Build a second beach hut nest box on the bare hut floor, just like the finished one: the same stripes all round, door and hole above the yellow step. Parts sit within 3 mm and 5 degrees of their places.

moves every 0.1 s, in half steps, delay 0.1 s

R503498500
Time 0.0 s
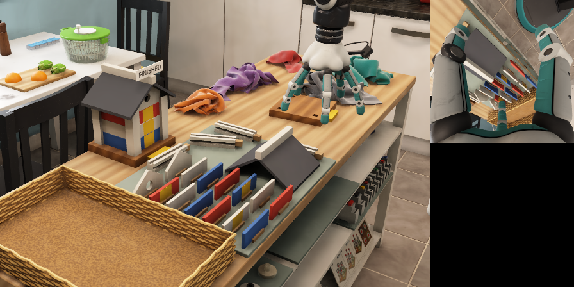C527 R564616527500600500433500426158t500410647i585472647m553573647r447573647l415472647e619493466

Ri502499499l498499499
Ri510497495l490497495
Ri519494489l481494489
Ri518494489l482494489
Ri516495489l484495489
Ri512496490l488496490
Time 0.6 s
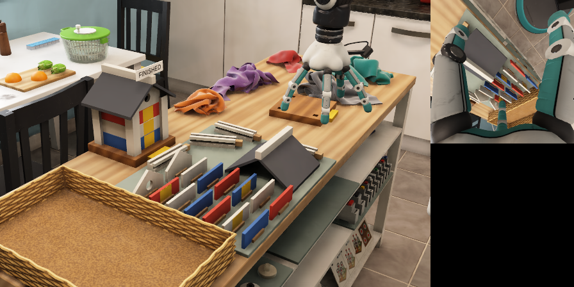C527 R564616527500600500433500426158t500410647i604466636m553573647r447573647l396466636e619493466

hold
hold
Ri502500499l498500499
B502497499
B508491497
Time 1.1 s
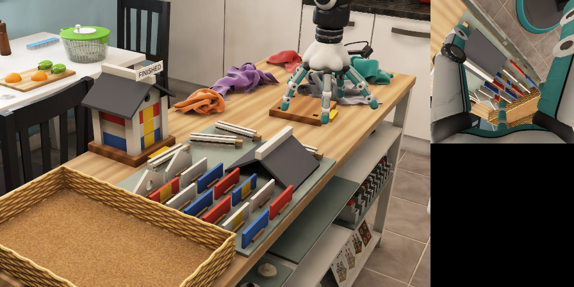C527 R565616527500600500433500426158t500410647i613463629m553573647r447573647l387463629e619493467

B517482495
B525473492
B531466490
B537460488
B541455487
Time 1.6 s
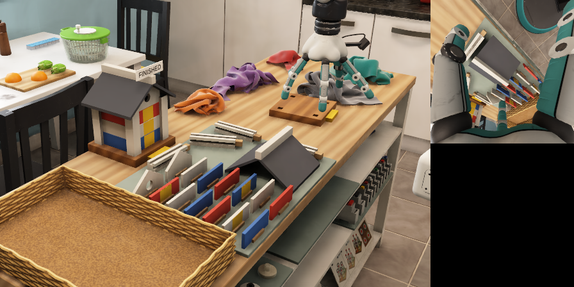C527 R569616555500600500430500429158t500410647i613464629m553573647r447573647l387464629e620493489

B542453486
B542453486
B542454486
B539456487
B535461488
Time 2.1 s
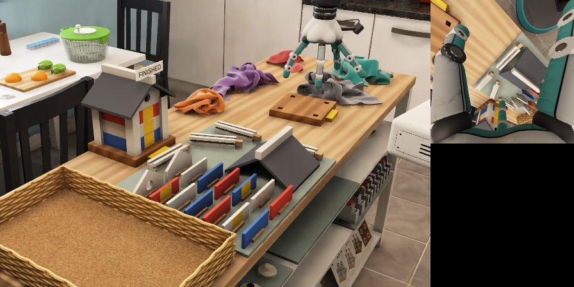C527 R575616590500600500427500432158t500410647i613464629m553573647r447573647l387464629e624493524

B529468490
B522476493
B514485495
B507494498
hold
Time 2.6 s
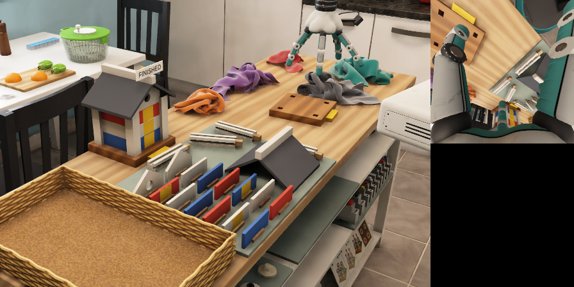C527 R579616607500600500425500434158t500410647i613464629m553573647r447573647l387464629e627493540

hold
hold
hold
R497502503500506500500
R489506500500516500500
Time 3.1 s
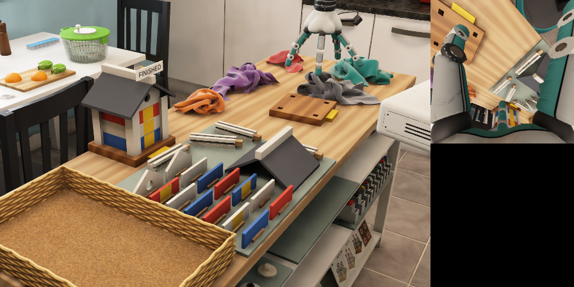C527 R578616607500600500423500437158t500410647i613464629m553573647r447573647l387464629e626493540

R477512499500530500500
R467518501500542500500t500502500i500499500m499499500r501499500
R462522500500548500500t500505500m497496500r503496500l500499500
R460522502501550501500t500508500m495493500r505493500
R460524502501550501500t500510500m494492500r506492500
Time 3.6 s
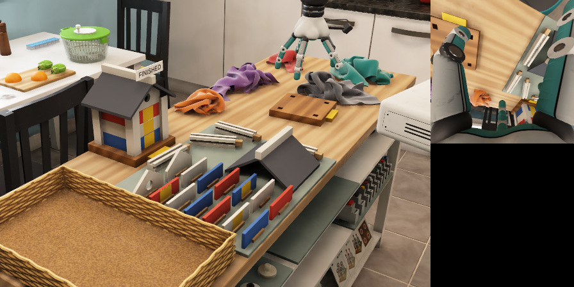C527 R568622607501600500404501473150t500417647i613463629m549567647r451567647l387463629e620496545

R460524502501550501500t500510500m494491500r506491500
R459522500500552500500t500508500m494491500r506491500
R459522500499552501500t500506500m494491500r506491500
R460524502500552503500t500505500m494491500r506491500
R460524502501552501500t500506500m493491500r507491500
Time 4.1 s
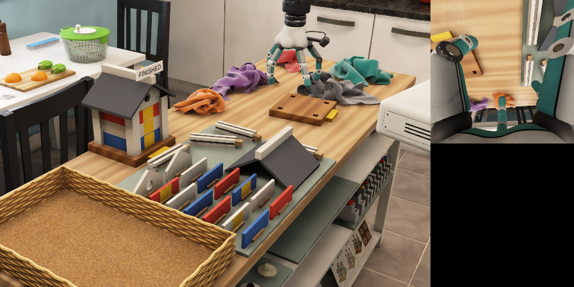C527 R556629608500600500403500522121t500429647i613463629m540554647r460554647l387463629e611502550

R460522502500550500500t500507500m493491500r507491500
R460522502500550500500t500508500m493491500r507491500
R460522502501552501500t500508500m493491500r507491500
R459522500501552501500t500508500m493491500r507491500
R460524502501552501500t500508500m493491500r507491500
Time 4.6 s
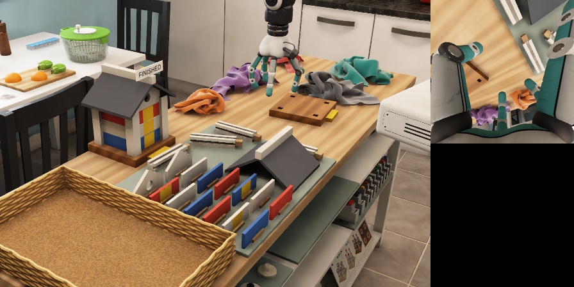C527 R545635608501600500421501562094t500439647i613463629m531542647r469542647l387463629e603509554

R460524502501550501500t500508500m493490500r507490500
R460522502500550503500t500509500m493490500r507490500
R460522502499552501500t500510500m493490500r507490500
R460522502500552500500t500511500m494491500r506491500
R460522502501550501500t500511500m496495500r504495500
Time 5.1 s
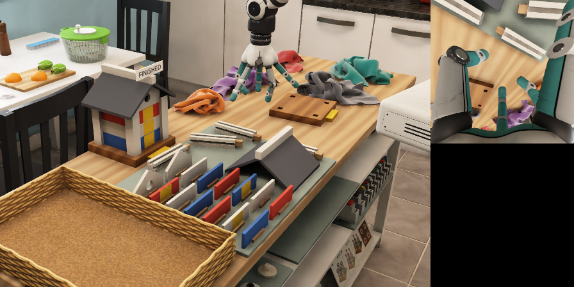C527 R533642609501600500460501592062t500453647i613463629m521529647r479529647l387463629e594517557

R460522502501550501500t500511499m497496499r503496499
R460522502501552501500t500511499
R459524503501552501500t500504499m497496499r503496499
R460524502499552501500t500511496i498501502m493490496r507490496l502501502
R459522500499552501500t500501500i500501500m501500500r499500500l500501500
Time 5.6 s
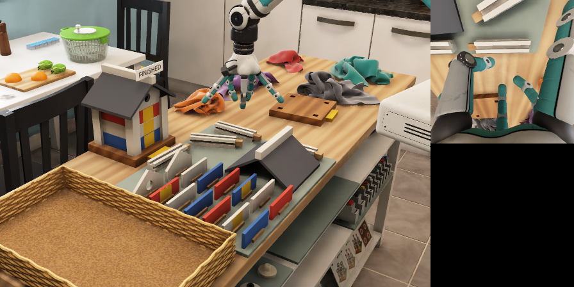C527 R521649609501600500508500600043t500466645i612463629m516522646r484522646l388463629e587527559

R459522500501550501500t500502501m502503501r498503501
R460522502501550501500t500502500m500501500r500501500l500500499
R463524502501550501500t500512495i495501504m494492496r506492496l505501504
R470532501501538501500t500500501i501499499m501501501r499502501l499499499
R482536501500526500500m503504502r497504502
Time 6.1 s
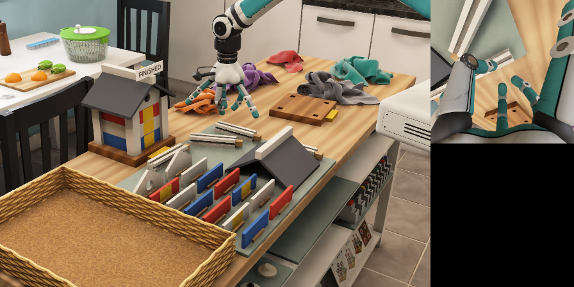C527 R510658610501600500552500585035t500474644i611464631m515520645r485520645l389464631e580538560

R493522501
R500506500500504503500i501500499
hold
hold
hold
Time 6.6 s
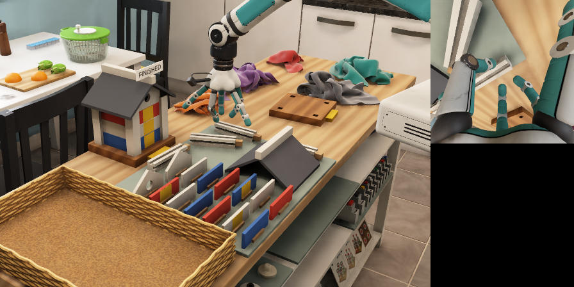C527 R509660610500600500556500583045t500469647i613463629m518525647r482525647l387463629e579540561

R503498500
R504496502
R506494500
hold
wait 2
R503512500
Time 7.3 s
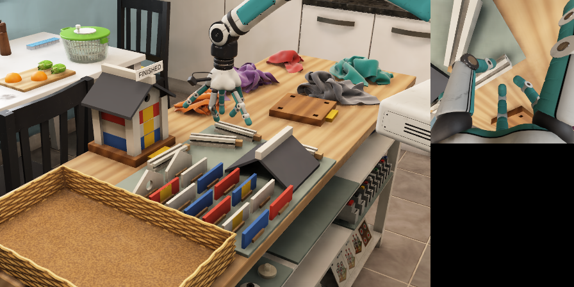C527 R509660610500600500555500583045t500469647i613463629m518525647r482525647l387463629e579540561

R503526500
R503536500
R503536500t500502500m499498500r501498500
R503530500t500505500m497496500r503496500
R503518500t500506500
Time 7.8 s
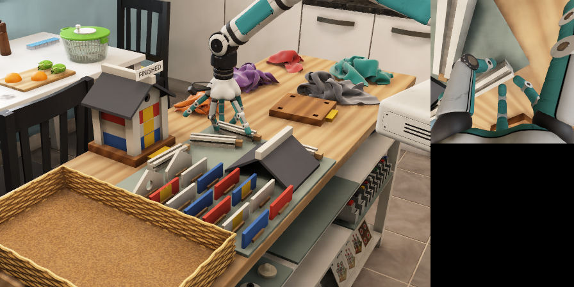C527 R509668610500600500555500583042t500471647i613463629m517524647r483524647l387463629e577546562

Rt500505500m497496500r503495500
Rt500505500m497495500r503495500
Rt500505500m497496500r503495500
R503498500t500505500m497495500r504495500
Rt500501500m496495500r501499500
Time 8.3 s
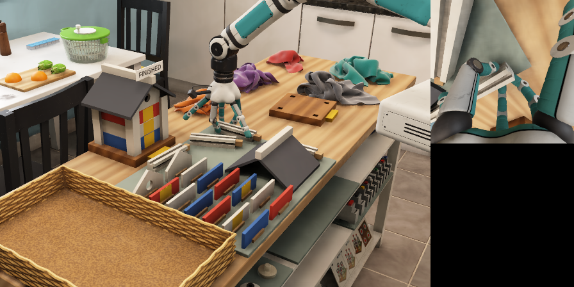C527 R509669610500600500555500583028t500478648i613463629m513518647r487518648l387463629e577546562

Rt500503498m498498498r502497498
Rt500507497i497501503m497496497r503495497l503501503
R501496499t500510495i494502505m497494496r504493496l506502505
R501482499t500510495
R504466502497498500500t500510495i494502505m497493496r504492496l506502505
R510456513487492504500i494502505l506502505
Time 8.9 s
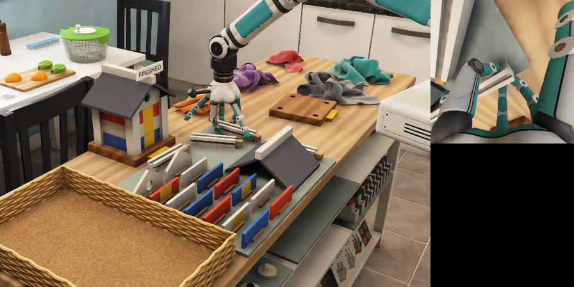C527 R509667610500600500555500583026t500479646i607465634m511517646r488517647l393465634e578544562

R516454529473488509500t500509496i494502505r503492496l506502505
R523460544461482520500i494502504m498493497l506502504
R528470553454478530500i494502504l506502504
R531474556457478541500i493502504r502492497l506502504
R530474554465482550500i493502504l506502504
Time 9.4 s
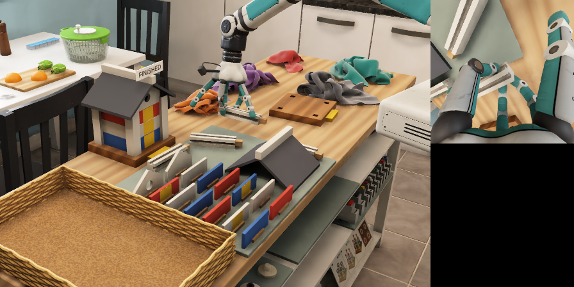C527 R514657619486594469539534585025t500479647i599468640m511517646r489517646l401468640e588551576

R531474553473486556500
R533476552480490560500i494502503m499493498
R533476552490494565500
R531476550498500565500
R530474549505506564500
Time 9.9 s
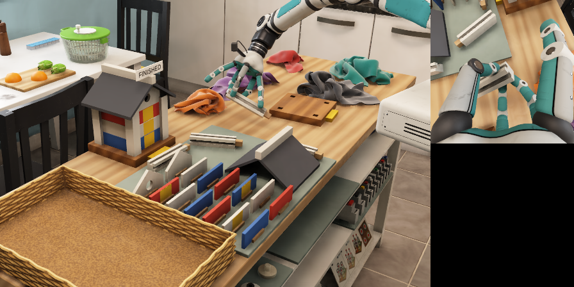C527 R521649635441564450499561579025t500479647i590471644m512517646r489517647l406469644e602558589

R531476547513508563500
R531476547520512558500i499500501r501492496
R529476547526518556500
R527476546530522552500
R527476546533526549500
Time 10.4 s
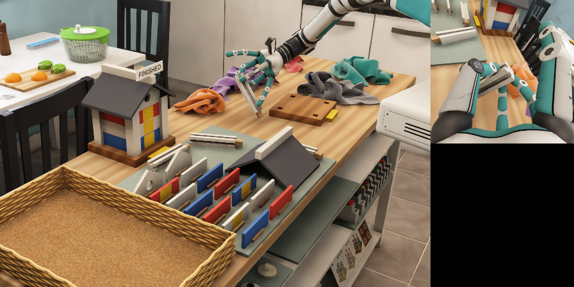C527 R527643647412533467482541589025t500479647i590471645m512516646r488517646l406469644e613558594

R527476546536530543500
R526478544537532539500i500500499m499493497r500492497
R523484539536532532500
R519494532531528523500
R511508517518516513500
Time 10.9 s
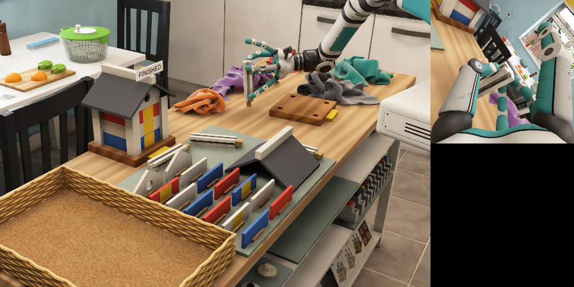C527 R533637661400503502502503600025t500478647i589471645m512516646r488516646l406469644e618559596

R504520504506506506500
R501514499501502501500
R500504497t500510495i500500501m500493497
hold
hold
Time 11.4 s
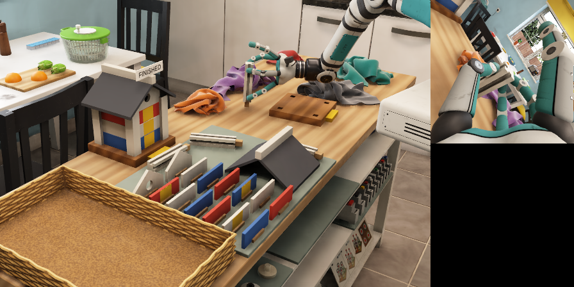C527 R534640662400500504504500600025t500478647i590471645m512516646r488516646l406469644e618562597

R501498499
hold
hold
R500498497t500511495i501500499m501493498r499492498
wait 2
Ri499500500r500492497
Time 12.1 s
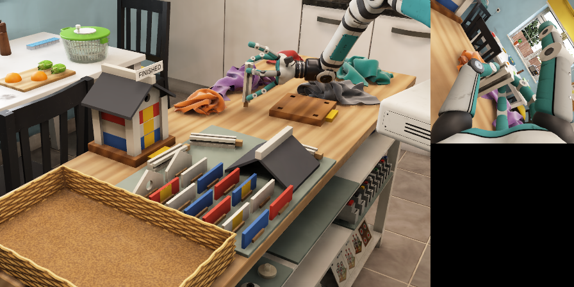C527 R534640662400500504504500600025t500478647i589471645m512516646r488516647l406469644e618562597

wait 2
R501500499
R501504499
R501506499500500497500
R500508497m502492497
R502510496500500497500
